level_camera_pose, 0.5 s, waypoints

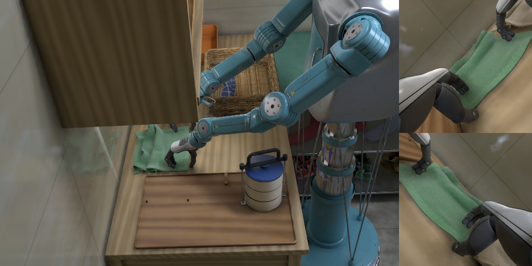R -153 1204 1526, -5 100 -1, -99 -5 -12, 48, tips 15 15 124, 21 78 126, 4 78 125. L -152 1205 1315, -5 100 1, 99 5 -16, 48, tips 15 -15 124, 21 -78 125, 4 -78 125. Base. Camera 1221, -5 63 78, 100 7 0
R462801631495600499401495488048t500500500i500500500m500500500 L462801579495600501599505484048t500500500i500500500m500500500 B500500500

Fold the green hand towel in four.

R462802632495600499401495488031t501514498i500491499m500496499 L462802579495600501599505484031t501485499i499509500m500505500
